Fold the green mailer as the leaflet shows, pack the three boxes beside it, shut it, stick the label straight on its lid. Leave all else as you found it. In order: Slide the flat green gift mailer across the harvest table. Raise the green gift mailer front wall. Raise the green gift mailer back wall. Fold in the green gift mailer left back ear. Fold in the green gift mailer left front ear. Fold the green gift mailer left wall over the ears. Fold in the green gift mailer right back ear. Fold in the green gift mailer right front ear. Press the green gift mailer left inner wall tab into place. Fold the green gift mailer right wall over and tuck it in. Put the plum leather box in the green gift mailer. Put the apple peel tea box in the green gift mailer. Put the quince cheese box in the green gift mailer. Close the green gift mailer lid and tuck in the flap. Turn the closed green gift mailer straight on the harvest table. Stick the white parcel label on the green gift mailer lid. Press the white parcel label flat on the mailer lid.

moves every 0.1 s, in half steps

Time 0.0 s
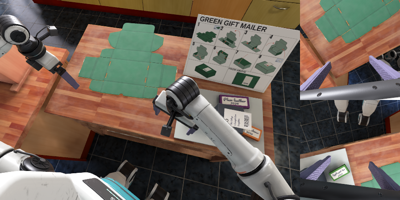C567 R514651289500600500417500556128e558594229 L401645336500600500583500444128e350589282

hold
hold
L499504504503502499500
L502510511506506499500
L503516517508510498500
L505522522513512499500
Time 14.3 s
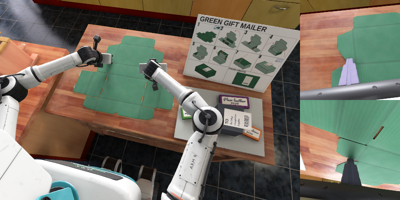C567 R495691377502581558400500503000e536620278 L430691391508585552599500485000e365622311

B447500500
B441500500
B439500499
R496512488496500499500 B441500499
B447500500
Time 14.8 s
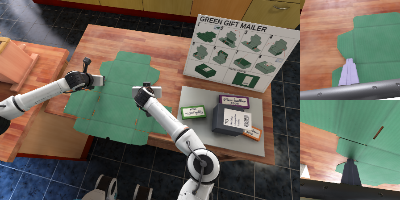C567 R488691345502581558400500503000e529620247 L423691360508585552599500485000e358622280

B455500500
B466500500
B478500500
hold
hold
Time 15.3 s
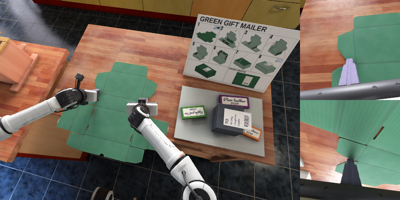C567 R484691329502581558400500503000e525620231 L419691344508585552599500485000e354622264

hold
hold
hold
hold
R501504488500500500500 L499504490500500500500
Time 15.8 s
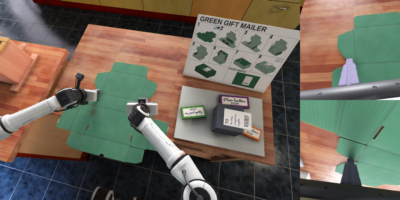C567 R484691329502582557400500503000e525620231 L419691344508586551599500485000e354622265

R498502474 L499504476
R497504465 L499504466
R499504466 L498504467
R500504478 L498504482
L497504493
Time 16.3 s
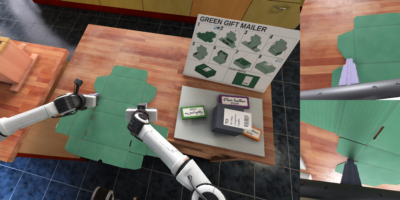C567 R483691322502582558400500503000e530618229 L418691337508585552599500485000e350621264

hold
hold
R501476498 L498476499
R499452494 L498454499498494496500
R486456467497502501500 L500460500497462476500
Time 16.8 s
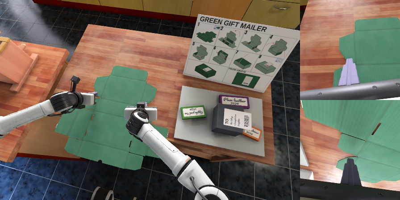C567 R483685321502582557400500504000e531616228 L418685337508585551599496491000e349619263

R471482435496504499500 L501486498493426457500
R466494425496506499500 L500500500492410447500
R465494422494506501500 L500502500493408445500
R464492421494506501500 L500500500493408445500
R464494421494504501500 L499500502493406445500
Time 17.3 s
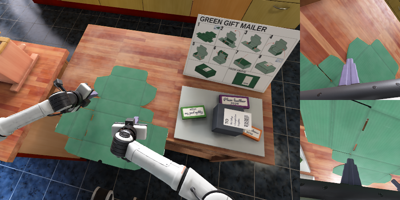C567 R473682299504584553400500508000e533611226 L418684337508586551560455566000e349624263

R465496422494504501500 L500502500491406444500
R464494424494506501500 L502500497491416448510
R459496425494506501500 L517500475483452460500
R453498426494506501500 L530504451477492473520
R447502431496504499500 L535504439476510479500
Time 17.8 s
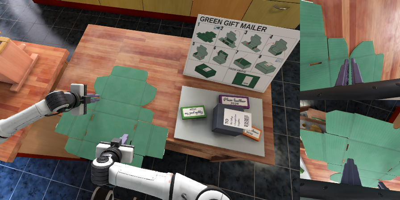C567 R461681279506587550401499514000e530609228 L422685330517589541506457590018e348629262

R442506440494504498500 L536504438473514480522
R438508442493506500500 L538504439473514480500
R436508441494506501500 L535504439474514478510
R435508443494504501500 L536504438474514478500
R437508444494504501500 L536502438473514480510
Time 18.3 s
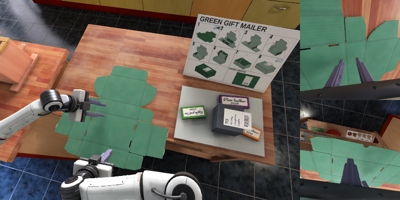C567 R444683263508589545402500518000e514610235 L432686313539591514512479597050e345632260

R437508444494504501500 L538504439473514480500
R437506444496504502500 L537504441474514478510
R438506442496506502500 L536504438474514478500
R442508447496506499500 L535502444474512481500
R464506467 L522502467484508487500
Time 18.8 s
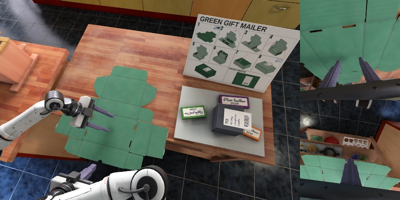C567 R427685248510591541403500523000e494612239 L442687297555582487522500598060e346638259

R488502490 L506502487
hold
hold
hold
hold
R501526506 L498514499
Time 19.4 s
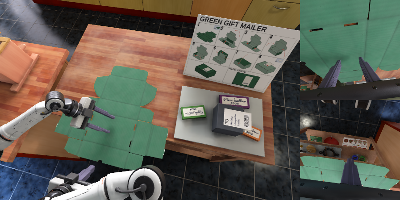C567 R427685248510591541403500523000e492613239 L442687296556582487523500597060e345639259

R501550513 L498528499
R502554518 L498532499
R504546519 L500524500
R504542519 L498522499
R506536521
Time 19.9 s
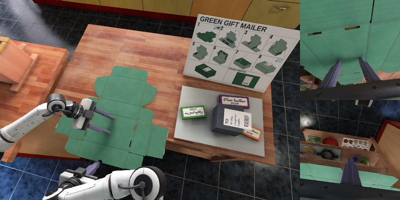C567 R428698253510590541403500523000e492619239 L442690296557581487523500597060e345641258

R505510518
R503482514
R501466513
R502464511
R503464514
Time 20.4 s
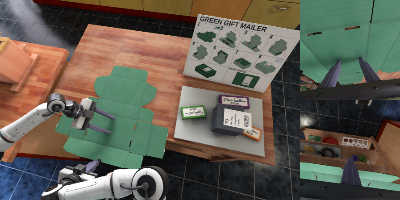C567 R428693255510591541403500523000e494616239 L442690296557581487523500597060e345641258

R503464517
R506464521 L499522497499500504500
R505466525
R506466530
R507468536
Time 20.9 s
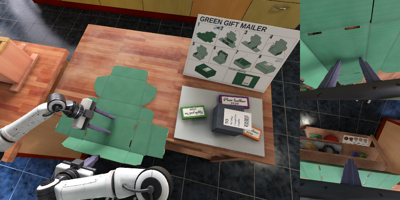C567 R430685260510591541403500523000e497612239 L442690296557581487523500597060e345641258

R508474542
R510480543
R509486544
R511490545
R511496548
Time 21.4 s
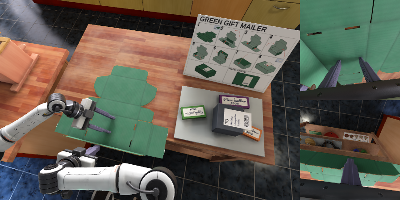C567 R432681270510591540403500523000e499609238 L442690296557581487523500597060e345641258

R511504548
R512512547
R510512540
R506492516
R503462495
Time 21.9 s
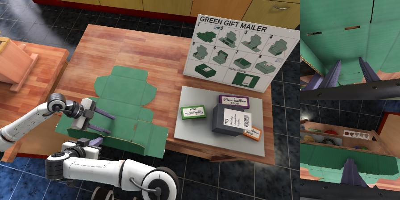C567 R434680277510591541403500523000e501610238 L442690296557581487523500597060e345641258

R513434492
R526424498
R521450502
R506484502
hold
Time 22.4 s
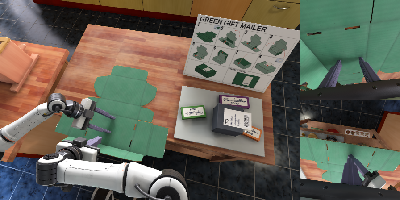C567 R437668276510591541403500523000e505603237 L442690296557581487523500597060e345641258

hold
hold
hold
R502502504
hold
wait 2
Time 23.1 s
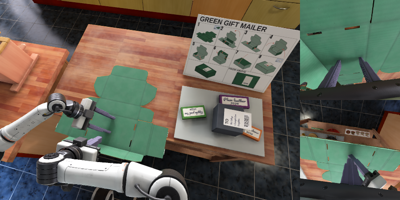C567 R437668276510591541403500523000e505603237 L442690296557581487523500597060e345641258

R515498503493510510510
R529494503485520519513
R536494504483524522500
R534492503483524522520
R534492503483522522500
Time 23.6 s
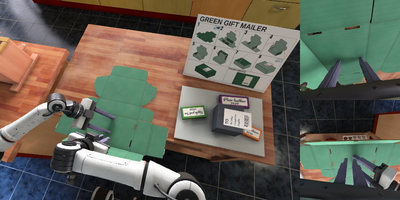C567 R444666276501595530409489539020e515606234 L442690296557581487523500597060e345641258

R534494503483522522507
R536494504483524522500
R534492503483524522506
R534492503483524522500
R534494503483524522507
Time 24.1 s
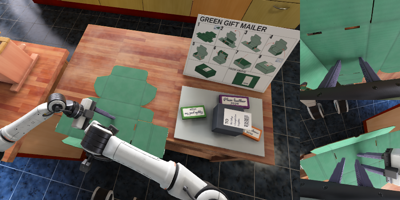C567 R454664276485598516424478561033e528610229 L442690296557581487523500597060e345641258

R534494503483522522500
R536494504484522521507
R536494504484524521500
R534494503483524522506
R533496505483524522500
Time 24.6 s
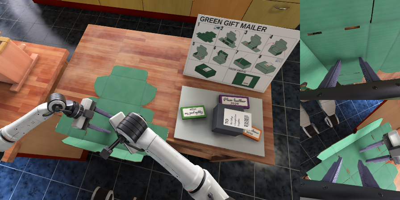C567 R463662277467594506445475579053e539616223 L442690296557581487523500597060e345641258

R533498508483522522507
R532502509483522522500
R530504513484524521507
R528508516484524521500
R529514517483522522506
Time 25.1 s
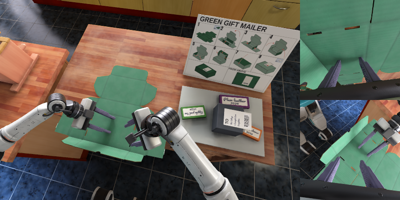C567 R471662279448586502469480593067e545622217 L442690296557581487523500597060e345641258

R528514519483522522500 L499520497
R527514520484524521507 L499518497501500503500
R526516519484524521500 L499516497510500499500
R526516519483524522507 L498514496520500499500
R526516519485524523500 L498514496526500498500
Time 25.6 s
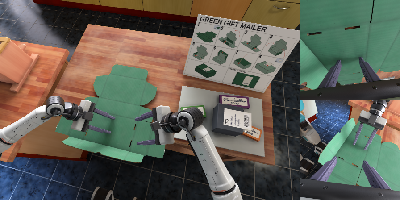C567 R479666284432573502494491599087e548629212 L442690296558581493523492597060e342641257

R527516520485524523506 L499512497524500497500
R528514519483522522500 L498512499524500497500
R526516519484522521507 L498514499525500495500
R526516519484524521500 L498514499525500495500
R527516520483524522507 L498514499524500497500e475500483
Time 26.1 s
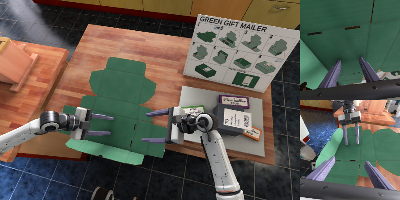C567 R486670289419558509516507598100e550635209 L442690295563577513521467592060e333642251

R528516519483524522500 L498514499524500497500
R527516520483524522506 L500514500524500497500
R527514520484524521500 L499514502524500497500
R526516519484522521507 L499514502524500497500
R527516520483522522500 L499514502524500497500
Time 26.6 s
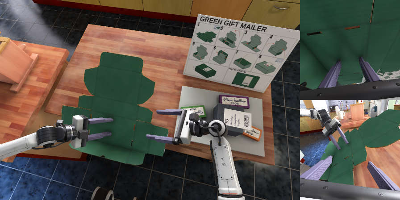C567 R494673294412542520534528590120e550641205 L442689295567568531519445581060e327643246

R526516519484522521500 L499514502524500497500
R516510513491514513500 L501512503
R506504506
L499514504499500502500
hold
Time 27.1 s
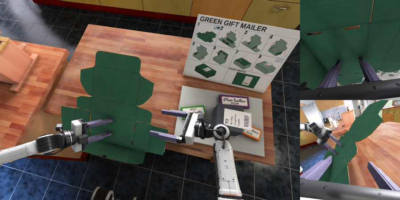C567 R497675296410534527539538584120e550644204 L442689294568562538517436575060e325646243

hold
hold
hold
R470506506500494500500
R439508512500488500500
R427508516498486499500
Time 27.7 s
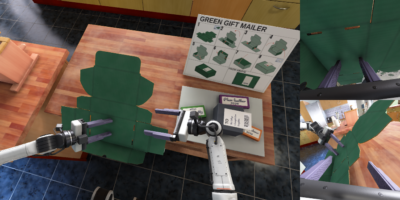C567 R489676298409534521534538586120e547645208 L442689294569562538517436575060e325646243

R430508516498488499500
R429510513500488500500
R429510513500486500500
R430508516500486500500
R435506515500488500470
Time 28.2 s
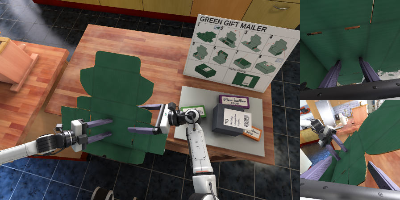C567 R469678301407534509523538590120e534645220 L442689294569562538517436575060e325646243

R462498511500492500500
R491488511500498500460
R503486509500500500460
R502488508500500500464
R501492506
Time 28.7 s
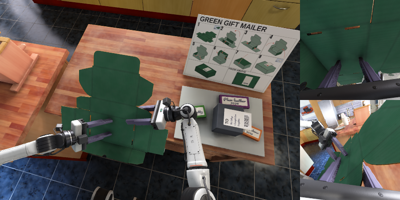C567 R466675303406534507521538590061e529643224 L442689294569562538517435574060e325646243

hold
hold
R501500503500502500460
R501502503500500500460
R498504499500498500461 L501512506
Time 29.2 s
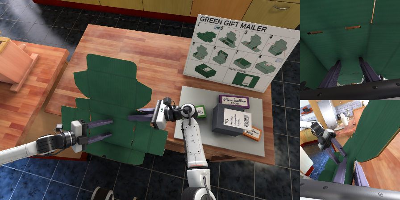C567 R467675304406534508521538590021e529643224 L442690294569562538517435574060e324646243

hold
hold
hold
R497504505501502498500
hold
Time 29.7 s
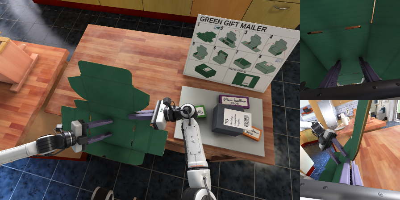C567 R467674303406534507521539590003e529643224 L441690294568562538517436575060e325646243

hold
hold
L498494496
R498506506506500499500 L492478483497500501500
R501516510517500497500 L477466477484502499500
R501528513529502493500 L457466479469502499500
